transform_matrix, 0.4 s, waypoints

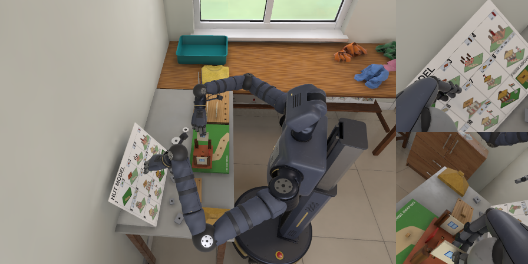R 493 -77 163, -3 8 -100, -27 96 8, 0, tips 15 39 124, 24 53 125, 7 54 125, -10 43 56, -22 42 51. L 574 242 243, 0 0 -100, -100 0 0, 96, tips 15 12 123, 21 -106 124, 4 -106 125, -13 -107 122, -28 -104 102. Base. Camera 201 717 1187, 24 -59 -77, -94 -33 -4
right matrix: -0.962 -0.272 -0.032 0.493 -0.274 0.959 0.076 -0.077 0.010 0.082 -0.997 0.163; gripper: 0.000; thumb: 0.015 0.039 0.124; index: 0.024 0.053 0.125; middle: 0.007 0.054 0.125; ring: -0.010 0.043 0.056; little: -0.022 0.042 0.051
left matrix: 0.000 -1.000 -0.001 0.574 -1.000 0.000 -0.001 0.242 0.001 0.001 -1.000 0.243; gripper: 0.096; thumb: 0.015 0.012 0.123; index: 0.021 -0.106 0.124; middle: 0.004 -0.106 0.125; ring: -0.013 -0.107 0.122; little: -0.028 -0.104 0.102
base: 0.000 0.000 0.000

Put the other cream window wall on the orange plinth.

right matrix: -0.962 -0.272 -0.033 0.493 -0.274 0.959 0.076 -0.077 0.011 0.082 -0.997 0.157; thumb: 0.016 0.047 0.121; index: 0.023 0.049 0.124; middle: 0.006 0.049 0.123; ring: -0.011 0.043 0.056
